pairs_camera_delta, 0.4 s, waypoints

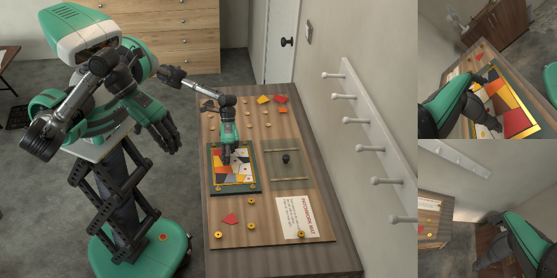R -127 -5 1041, 3 75 66, 88 29 -38, 96, tips 15 -12 123, 21 106 124, 4 106 125, -13 107 122, -28 104 102. L 70 56 1798, 3 74 67, -2 -67 74, 96, tips 15 12 123, 23 -103 125, 6 -105 126, -10 -41 66, -22 -39 59. Base. Camera 1319, -4 -75 -66

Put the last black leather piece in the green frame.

R: position x=+0 y=+0 z=+0 | L: position x=-5 y=-17 z=+20 rotation rx=+0.0 ry=+1.1 rz=+1.0 grip=-25 thumb thumb_x=+0 thumb_y=-19 thumb_z=+1 index index_x=+0 index_y=+11 index_z=+0 middle middle_x=+0 middle_y=+16 middle_z=-1 ring ring_x=+0 ring_y=+0 ring_z=+0 little little_x=+0 little_y=+0 little_z=+0 | base forward=+0 left=+0 turn_left=+0.0
